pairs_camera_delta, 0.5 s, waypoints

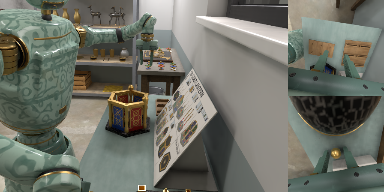R -159 349 458, -2 96 27, 100 3 -1, 38. L 13 -179 1211, -3 92 38, 99 8 -12, 41. Base. Camera 516, 3 -92 -38

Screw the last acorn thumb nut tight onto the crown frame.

R: position x=+0 y=-23 z=-8 rotation rx=+0.0 ry=-2.7 rz=-1.1 grip=-19 | L: position x=+0 y=+0 z=+0 | base forward=+0 left=+0 turn_left=+0.0
